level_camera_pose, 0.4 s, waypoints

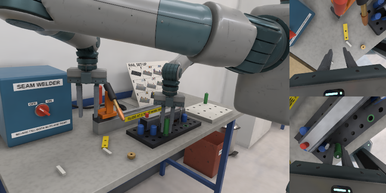R 120 396 844, 0 100 0, 100 0 -10, 23. L -189 288 708, 0 100 0, 99 0 12, 42. Base. Camera 444, 2 28 96, 100 -6 0
R530599461500600500600500490023 L453572427500600500599500512042 B500500500

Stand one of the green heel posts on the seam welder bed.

R530601461500600500600500490000
